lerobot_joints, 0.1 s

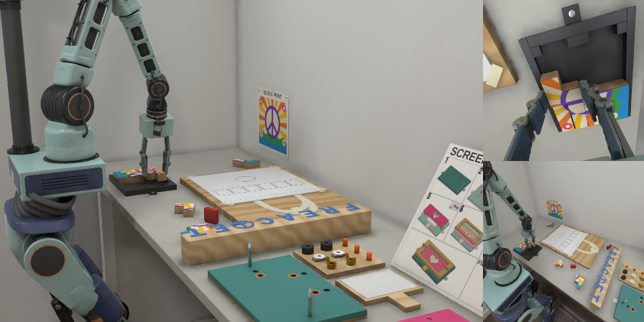R joints -25 19 -3 138 37 22 78, 322 182 54, 0 22 -98, -100 0 0, 54. Torso joints 353. Base. Camera -283 -1800 586, 40 88 -24, 91 -42 -1
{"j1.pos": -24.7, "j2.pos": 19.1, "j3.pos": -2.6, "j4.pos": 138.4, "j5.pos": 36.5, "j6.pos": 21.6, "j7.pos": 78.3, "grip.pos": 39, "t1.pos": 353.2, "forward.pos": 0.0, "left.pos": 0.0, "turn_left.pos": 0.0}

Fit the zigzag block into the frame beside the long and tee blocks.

{"j1.pos": -24.0, "j2.pos": 20.2, "j3.pos": -1.9, "j4.pos": 138.1, "j5.pos": 37.4, "j6.pos": 20.9, "j7.pos": 77.3, "grip.pos": 34, "t1.pos": 353.2, "forward.pos": 0.0, "left.pos": 0.0, "turn_left.pos": 0.0}
